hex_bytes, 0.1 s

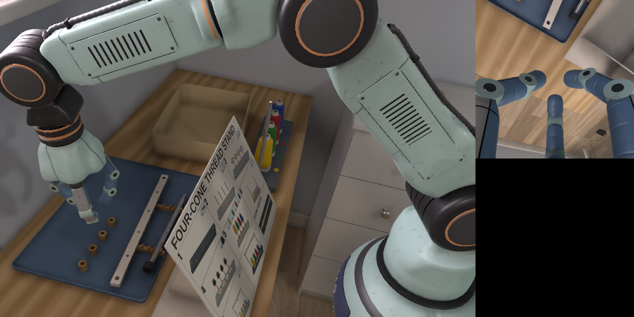R -193 473 449, 13 99 5, 97 -12 -21, 23, tips 0 -19 146, 17 10 146, -16 10 146. Base. Camera 751, 6 61 79, 99 -10 0

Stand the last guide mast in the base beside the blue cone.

800800800800800800D7280080080080080080080080080071A762801
